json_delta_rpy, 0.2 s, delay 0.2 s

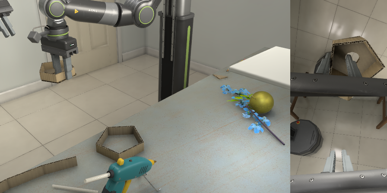R 599 -237 154, -13 56 -82, 97 23 0, 15. L 577 102 84, 0 0 -100, 22 -97 0, 35. Camera 966 861 445, -62 -62 -48, -71 71 0

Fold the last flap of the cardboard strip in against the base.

{"left": {"position": {"x": -5.3, "y": 29.0, "z": 3.5}, "rotation": {"roll": -0.1, "pitch": -0.1, "yaw": 8.5}, "grip": 0.30}}
